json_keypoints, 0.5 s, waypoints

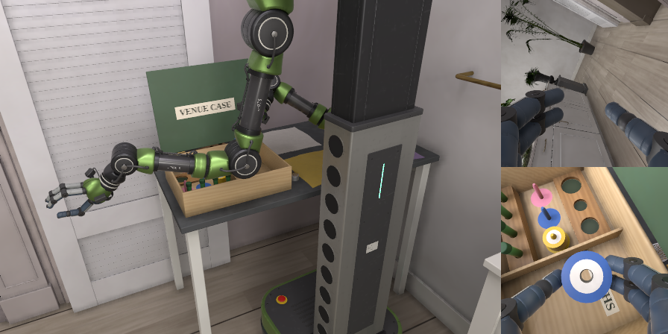R 342 198 146, 20 50 -84, 94 -35 1, 41, tips 0 -28 145, 12 29 147, -12 30 146. L 193 843 145, 2 98 -22, 31 -21 -93, 44, tips 0 31 146, 12 -30 147, -12 -30 146. Base. Camera -848 729 715, 80 -38 -46, -45 -89 -4
{"right": {"points": [318.1, 137.8, 246.9, 313.1, 208.8, 145.6, 370.2, 187.5, 146.2], "thumb": [0.0, -28.4, 144.7], "index": [11.5, 29.4, 146.6], "middle": [-11.5, 29.9, 146.4]}, "left": {"points": [189.5, 725.9, 171.0, 202.2, 836.3, 115.6, 182.8, 849.8, 174.8], "thumb": [0.0, 31.0, 145.5], "index": [11.5, -29.8, 146.5], "middle": [-11.5, -29.8, 146.5]}, "base": [0.0, 0.0, 0.000]}

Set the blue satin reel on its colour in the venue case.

{"right": {"points": [311.6, 305.9, 193.0, 291.9, 366.9, 88.9, 338.3, 364.3, 89.0], "thumb": [0.0, -13.3, 140.7], "index": [11.5, 15.8, 143.6], "middle": [-11.5, 16.2, 143.4]}, "left": {"points": [189.6, 725.7, 170.8, 202.4, 836.2, 115.4, 182.8, 849.7, 175.1], "thumb": [0.0, 30.9, 145.5], "index": [11.5, -30.7, 146.9], "middle": [-11.5, -30.7, 146.9]}, "base": [0.0, 0.1, 0.000]}
